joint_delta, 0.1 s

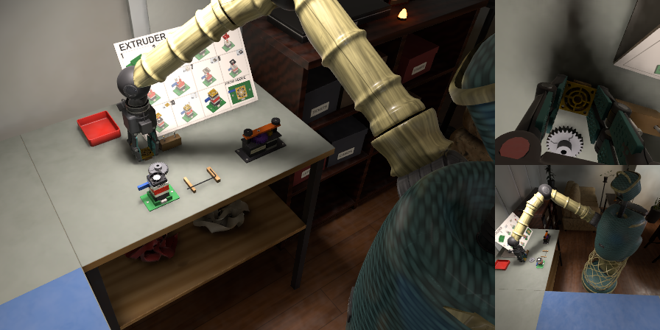R joints 130 32 13 87 -41 -49 -126, 821 -432 25, 2 1 -100, -66 -75 -2, 39. Torso joints 557. Base. Camera 293 447 895, 17 -71 -68, -97 -26 2

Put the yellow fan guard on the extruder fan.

R505500499501501496500494 B500500500
